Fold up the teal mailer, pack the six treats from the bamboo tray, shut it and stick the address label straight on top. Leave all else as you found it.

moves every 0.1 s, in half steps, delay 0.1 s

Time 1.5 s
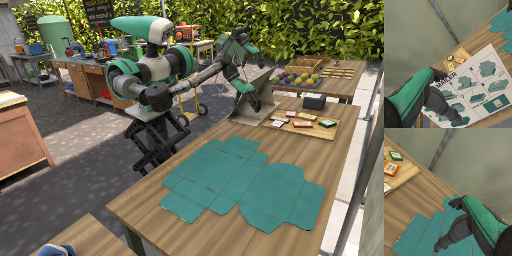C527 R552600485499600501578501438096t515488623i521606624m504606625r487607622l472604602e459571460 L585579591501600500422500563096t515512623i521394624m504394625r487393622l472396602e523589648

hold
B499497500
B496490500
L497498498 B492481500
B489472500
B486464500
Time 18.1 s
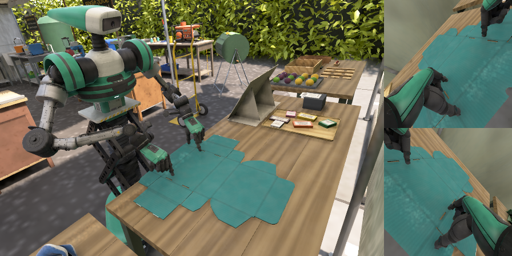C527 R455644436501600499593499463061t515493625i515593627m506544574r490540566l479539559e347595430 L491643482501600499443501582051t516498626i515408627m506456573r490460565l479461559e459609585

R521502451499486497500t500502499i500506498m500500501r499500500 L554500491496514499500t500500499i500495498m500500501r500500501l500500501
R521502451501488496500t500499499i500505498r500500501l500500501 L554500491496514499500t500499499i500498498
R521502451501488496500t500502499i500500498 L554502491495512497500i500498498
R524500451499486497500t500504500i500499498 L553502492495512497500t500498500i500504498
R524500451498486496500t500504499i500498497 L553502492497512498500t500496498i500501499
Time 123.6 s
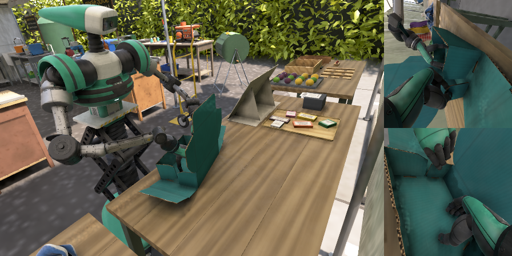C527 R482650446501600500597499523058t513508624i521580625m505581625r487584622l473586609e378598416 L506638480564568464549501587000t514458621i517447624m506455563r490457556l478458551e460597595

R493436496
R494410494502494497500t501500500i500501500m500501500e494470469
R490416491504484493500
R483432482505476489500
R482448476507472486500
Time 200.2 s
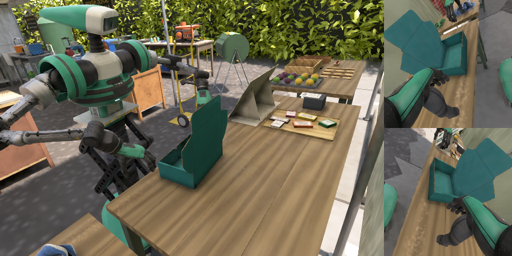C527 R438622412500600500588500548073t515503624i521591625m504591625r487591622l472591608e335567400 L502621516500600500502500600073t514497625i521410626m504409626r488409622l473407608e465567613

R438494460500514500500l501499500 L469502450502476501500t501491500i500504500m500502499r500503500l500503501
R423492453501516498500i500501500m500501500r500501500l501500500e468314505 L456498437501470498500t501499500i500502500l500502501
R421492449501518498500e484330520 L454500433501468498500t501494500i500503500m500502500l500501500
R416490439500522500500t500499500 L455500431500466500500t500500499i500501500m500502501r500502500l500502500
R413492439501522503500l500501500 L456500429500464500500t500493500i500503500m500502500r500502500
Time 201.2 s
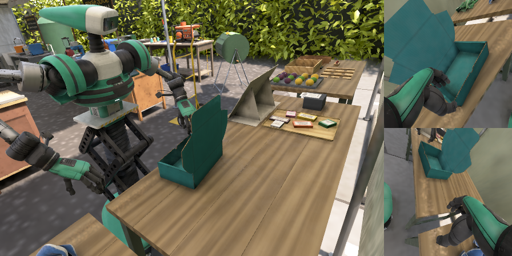C527 R397618384501600500599499515076t515501624i521592625m504592625r487593622l473591608e314521416 L480622482499600500447499585052t515485624i521418626m504417625r488416622l474418611e467597583

R413492444501520503500e457514536 L454500428500466500500i500501500l499498499
R414492442501522503500t500499500m500501500l499504498e460518534 L454502428501466498500m500500501r500503500l499497498
R414494442500522500500e467518531 L454502428501464498500t500492500i500504500m500501500l499501499
R433496457500516500500e475518522 L458506433501468498500t500498500i500502500m500502500r500502500l500500499
R468498479e489510509 L465516445501474498500t500494499i500504499m500503499r500503500l500504500
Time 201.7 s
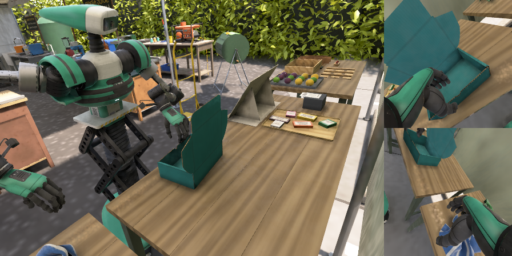C527 R373616369501600500600499496078t515500624i521593625m504593625r487593622l473591608e304526425 L467623463499600500422499562048t515483624i521421625m504419625r488420622l472418609e461606554

Re499502502 L476534464500482500500t501484497i500509499m500506499r500506500l500506500
L490550483t500498500i500504500m500504500r500504500l500505500
L498558496t499500501i500503500m500504500r500505500l500505500
L499562502i500501501m500504501l500504500e493506522
R499498502 L498548503t500498500i500501500m500501500r500503500e496502517
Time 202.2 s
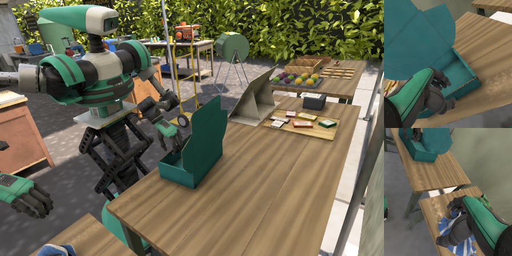C527 R371616367500600500600500494078t515500624i521593625m504593625r487593622l473591608e304527425 L462633456500600501415499553036t515477624i521428625m504425625r488426622l473423609e456609550

L499522502t501484497i500508499m500504499
R500500500 Lt500497500i500502500m500501500
L502500501500498500500t500505501i500499500m500501500
Lt500506502i500499501m500503501r500503500l500503500
Lt500497500i500502500m500501500
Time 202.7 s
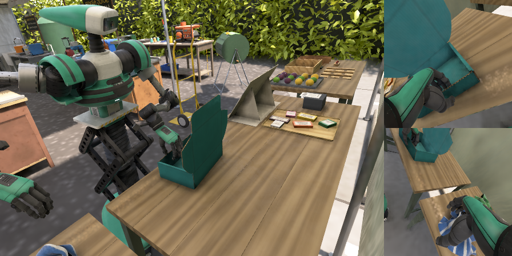C527 R371615367500600500600500495078t515500624i521593625m504593625r487593622l473591608e304526425 L462639457500600500415499553030t515474624i521431625m504429625r488429622l473427609e456610552

Lt500498500i500501500m500501500r500502500l500502500
Lt500498500i500501500m500501500r500503500l500503500
Lt501489497i500506499m500504499l500503500
Lt500499500i500502500m500502500l500502500
Lt500497500i500502500m500501500l500501500
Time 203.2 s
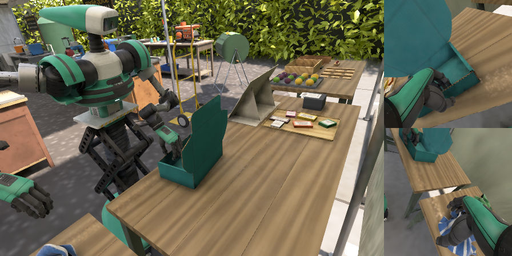C527 R371615367500600500600500495078t515500624i521593625m504593625r487593622l473591608e304526425 L462639457500600500415499553022t516470624i521434625m504432625r488433622l473431609e456610552

Lt501489497i500506498m500503499
Lt500501500i500502500m500504500r500503500l500503500
Lt499503500i500499500m500500501
Lt500498500i500501500m500501500
Lt499503501i500500501m500502500
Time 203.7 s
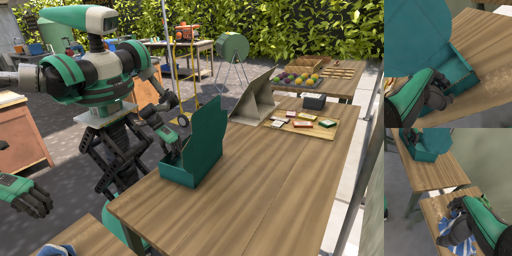C527 R371615367500600500600500495078t515500624i521593625m504593625r487593622l473591608e304526425 L462639457500600500415500553015t516466623i521438625m504435625r488436622l473434609e456610552

Lt500498500i500502500
Lt501488496i500507498m500505499
Lt500501501i500502500m500502500r500503500l500503500
Lt500503501i500499501m499500500
Lt500495498i500503499m500502499r500503500l500504500
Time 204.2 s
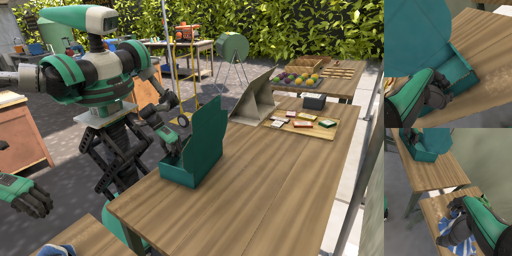C527 R371615367500600500600500495078t515500624i521593625m504593625r487593622l473591608e304526425 L462639457500600500415499553004t516459622i521442624m504439624r488437622l473435609e456610552

Lt502482493i499510496m500505498r500501500l500501500
Lt499503502i500500501m500501501r500502500l500502500
Lt500504502i500499501m500498501r500504500l500503500
Lt501489495i500507497m500502499
Lt504470484i499517492m501509496r500501500l500501500
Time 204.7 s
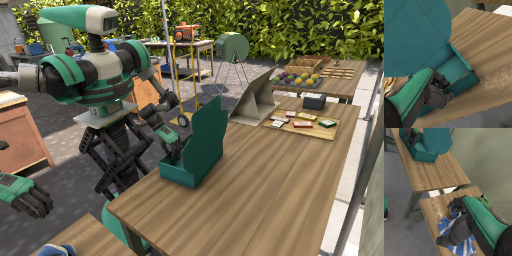C527 R371615367500600500600500495078t515500624i521593625m504593625r487593622l473591608e304526425 L462639457500600500415500553005t515461623i521442625m504440625r488442622l473440609e456610552

Lt504473486r500503500l500503500
Lt503476488r501506497
Lt504474486i500517493m500507497r501507497
Lt504472484i500518492m500508497r501507497
Lt504470483i498519492m500508497r500506498l500501500
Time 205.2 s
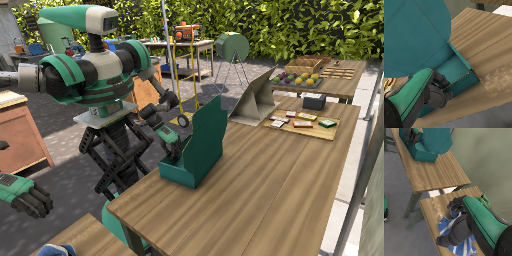C527 R371615367500600500600500495078t515500624i521593625m504593625r487593622l473591608e304526425 L462639456500600500415500553000t516456622i521444624m505443624r488444621l473443609e456610552

Lt503469482m500508497r500505498l500502500
hold
hold
L512496501500502500500t501467481i491518491
L522494503500504500500
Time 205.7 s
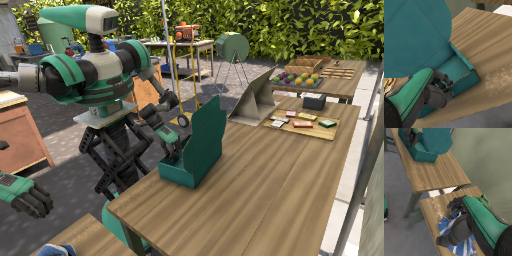C527 R371615367500600500600500495078t515500624i521593625m504593625r487593622l473591608e304526425 L463639456500600500415500553000t518457622i526445624m504445624r488445621l473445609e456609552

L534496506500504500500
L542498506500506500500t503469482m501508496r501505498l500502499
L549498506500506500500
L558500507499508502500
L567500509499510502500
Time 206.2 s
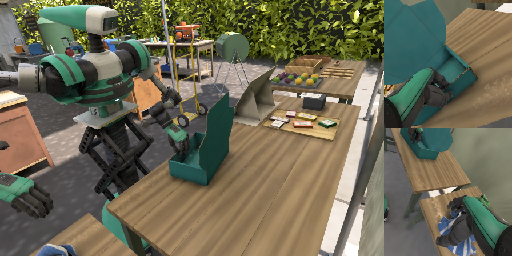C527 R371615367500600500600500495078t515500624i521593625m504593625r487593622l473591608e304526425 L473638458500600501418500557000t515456622i519444625m504445624r488447621l473447608e460607555

L574500511500510500500
L576500513500510500500
L577498511498510499500i500521490r500502499e529476517
L577500511498510499500
L577500511500510500500
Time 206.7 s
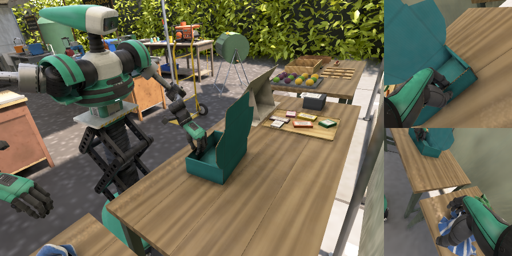C527 R371615367500600500600500495078t515500624i521593625m504593625r487593622l473591608e304526425 L496638461500600500425500566000t516456622i522444625m504445624r488446621l473447608e468601562

L577500511500510500500
L577498511500510500500
L575500510500510500500
L577500511498510499500
L577498511498510499500
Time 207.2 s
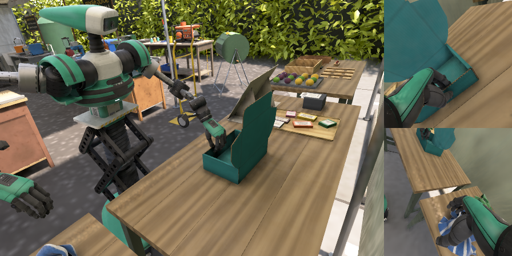C527 R371615367500600500600500495078t515500624i521593625m504593625r487593622l473591608e304526425 L517639463499600500432499573000t516456622i523444625m504445624r488446621l473447608e473596562

L577498511500510500500
L577498511500510500500i497522489l501500500
L577500511498510499500
L577500511498510499500
L575498510501510498500
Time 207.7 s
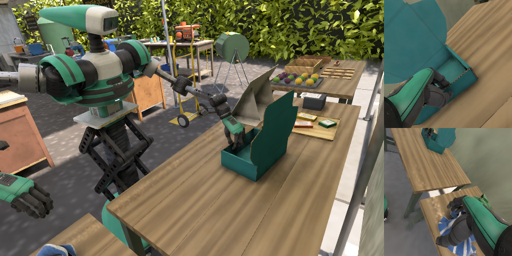C527 R371615367500600500600500495078t515500624i521593625m504593625r487593622l473591608e304526425 L536639466499600500439499579000t515456622i519444625m504445624r488446621l474447608e477591558

L570498511501510498500
L564500509498508499500
L559500509498506499500
L553498507501506498500
L542502506501506498500
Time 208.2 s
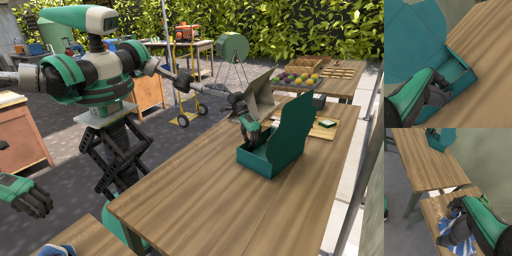C527 R371615367500600500600500495078t515500624i521593625m504593625r487593622l473591608e304526425 L554639468499600500446500584000t515456622i519444625m504445624r488446621l474447608e481583547

L528504505
L515504503
L504502501501500498500
hold
Lt505470482i500522489m500508495r500502500l499500500
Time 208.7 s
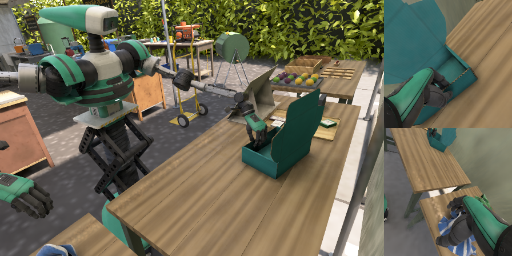C527 R371615367500600500600500495078t515500624i521593625m504593625r487593622l473591608e304526425 L559639468500600500448500586000t515456622i519444625m504445624r488446621l474447608e482577539

hold
hold
Lt501484492i498511495m501504498r500501500
Lt499500500i498500500m501500500r500500499l501500500
Lt499501500i499499500m500499500r500499500l501499500
Lt500501500i500499500m500498500r500498500l500498500
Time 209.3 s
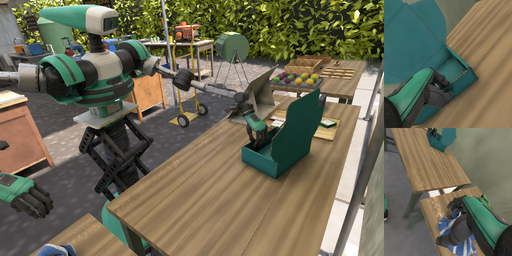C527 R371615367500600500600500495078t515500624i521593625m504593625r487593622l473591608e304526425 L559639468500600500448500585000t516458622i520443625m504444624r487446621l473447608e482577539

Lt500501500i500498500m500498500r500497500l500497500
Lt500501500
Lt500507501i500495500m500496501r500494500l500493500
L500498500t500508501m500496501r500494500l499492501
Lt500508501i500497500l499493501
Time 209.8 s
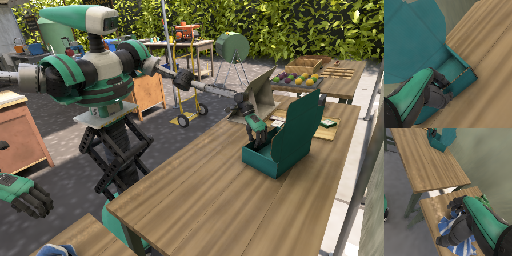C527 R371615367500600500600500495078t515500624i521593625m504593625r487593622l473591608e304526425 L559639468500600500448499585008t515462623i520438625m504440624r487440621l474441608e482577539

Li501500500l499496500
Lt500506501i500498500m500496500r500496501l500495500
Ll500496500
Li500498500
Lr500499500
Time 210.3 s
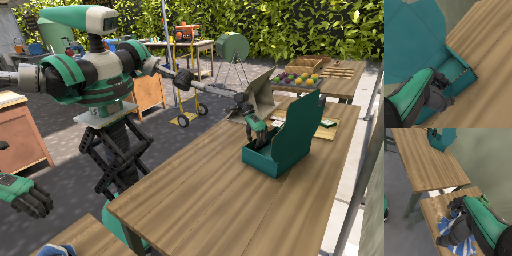C527 R371615367500600500600500495078t515500624i521593625m504593625r487593622l473591608e304526425 L559639468500600500448499585021t515471624i521435625m504435625r487434622l473432609e482577539

Lt500504500i500496500m500496500r500497500l500497500
hold
hold
hold
L500482500t500503500i500497500m500497500r500497500l500497500
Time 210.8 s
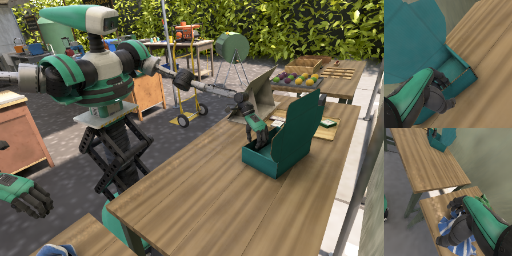C527 R371615367500600500600500495078t515500624i521593625m504593625r487593622l473591608e304526425 L559639468500600500448500585030t515475624i521431625m504431625r487431622l473429609e482577539

L500450500
L497428505500502500500t500505500i500495500m500495500r500495500l500495500
L486426514500504500500
L465444530499510502500t500504500i500496500m500496500r500495500l500495500e507510575
L439470551499518502500t500503500
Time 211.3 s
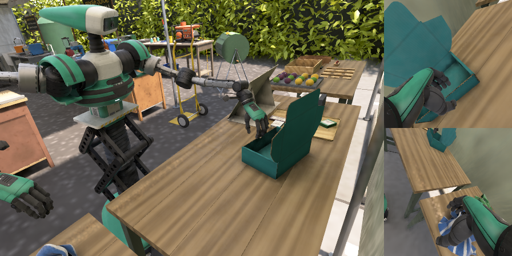C527 R371616367500600500600500495078t515500624i521593625m504593625r487593622l473591608e304526425 L555623472500600500451500587041t515481624i521425625m504425625r487425622l473423609e484578551

L419486566499522502500t500504500i500497500m500497500r500496500l500496500
L411492571501524503500
L411494571501526503500t500504500i500497500m500497500r500497500l499497500
L413494569501526503500
L414494567501524503500t500504500i500496500m500496500r500497500l500497500
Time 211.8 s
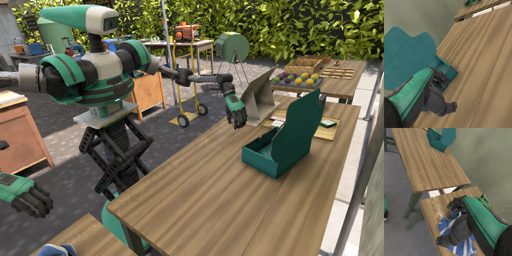C527 R371615367500600500600500495078t515500624i521593625m504593625r487593622l473591608e304526425 L533621490501600500471500596050t515486624i521421625m504421625r487420622l472418609e479583581

L415492568499524504500
L414492570499524504500t500503500i500496500m500496500r500496500l500497500e467466591
L414492570501524503500
L414492570501524503500t500503500i500497500m500497500r500496500l500497500
L416494571501524503500
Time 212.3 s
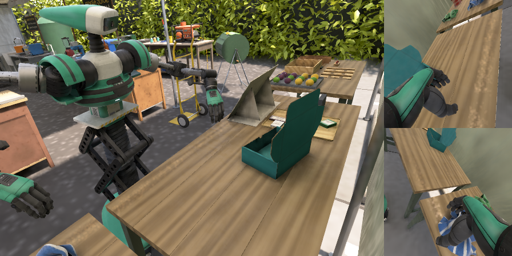C527 R371615367500600500600500495078t515500624i521593625m504593625r487593622l473591608e304526425 L512619507501600500491500600058t515489624i521416625m504416625r487416622l472414609e471577601

L435494553501520503500
L469496525
hold
hold
hold
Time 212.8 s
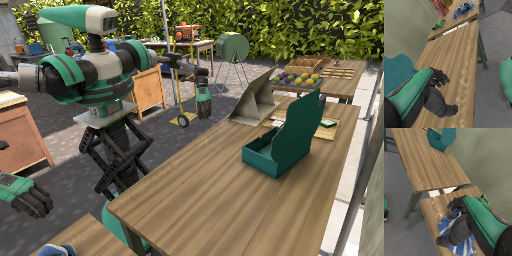C527 R371615367500600500600500495078t515500624i521593625m504593625r487593622l473591608e304526425 L501618516500600500502500600062t515491624i521415625m504415625r487414622l473412609e466564614

hold
hold
B501501504
B504503512
B507506520
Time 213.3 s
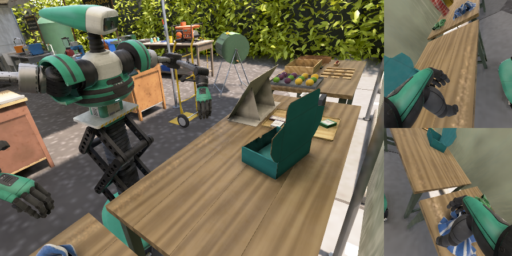C527 R373615367501600500600499495078t515500624i521593625m504593625r487593622l473591608e305526424 L502618517500600501501499600062t515491624i521415625m504415625r487414622l473412609e465564614

B510508528
B512510536
B514512544
B516514550
B519516557
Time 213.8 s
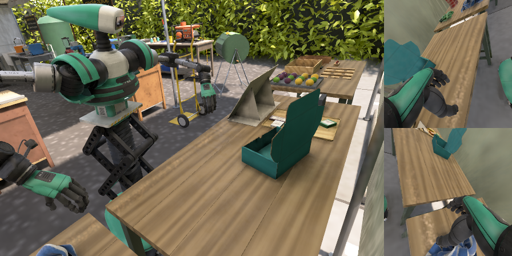C527 R405615369501600500599499511078t515500624i521593625m504593625r487593622l473591608e330526415 L510618537500600500486499599062t515491624i521415625m504415625r487414622l473412609e459564628

B521518563
B522520568
B523521572
B525522576
B526523579
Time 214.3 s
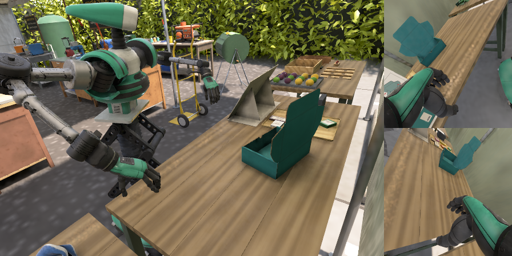C527 R459615384500600500593500536078t515500624i521593625m504593625r487593622l473591608e374526409 L516618574500600500460500592062t515491624i521415625m504415625r487414622l473412609e443564648

B526524581
B526524582
B526524582
B526524582
B526524580
